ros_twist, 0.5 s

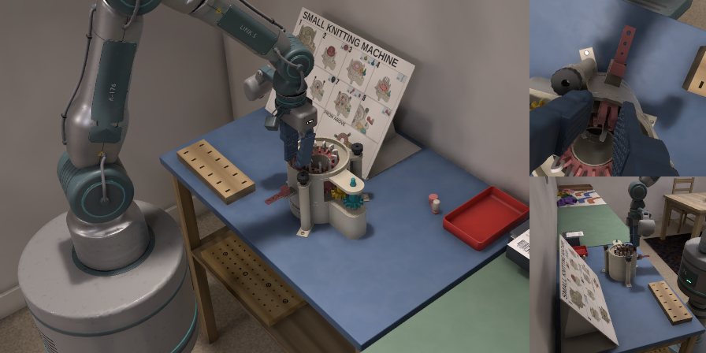R 452 -81 177, -1 4 -100, 1 100 4, 23. Base. Camera -309 -1098 1160, 43 64 -63, 79 -61 -8

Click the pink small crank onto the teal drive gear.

twist: {linear: {x: 0.181, y: -0.123, z: 0.019}, angular: {x: 0.03, y: 0.00, z: 0.63}}
gripper: {position: 0.031}
cmd_vel: {linear: {x: 0.000, y: 0.000}, angular: {z: 0.000}}
